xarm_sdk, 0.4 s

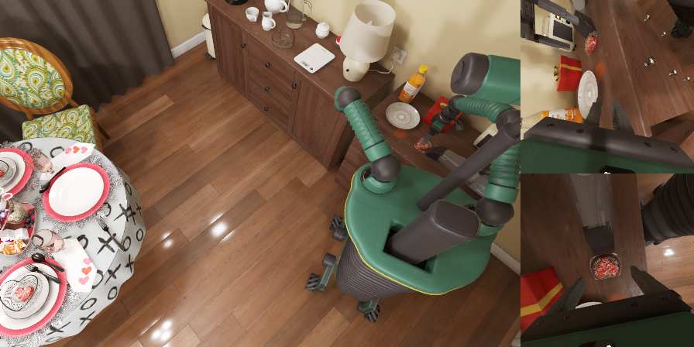R 537 -1 96, 0 0 -100, -94 34 0, 99. L 550 281 53, 41 -72 -56, -28 49 -83, 22. Base. Camera -663 378 1436, 41 20 -89, 44 -90 0
right.set_servo_cartesian([536.7, -0.8, 96.1, 179.9, -0.1, -110.0])
right.set_gripper_position(765)
left.set_servo_cartesian([550.0, 280.9, 53.5, -124.1, 0.0, -150.1])
left.set_gripper_position(171)
base.move(0.0, 0.0, 0.0)

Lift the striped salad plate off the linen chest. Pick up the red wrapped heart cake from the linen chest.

right.set_servo_cartesian([536.7, -1.7, 70.6, 179.8, -0.2, -111.5])
left.set_servo_cartesian([572.4, 271.8, 51.6, -124.1, 0.0, -150.1])
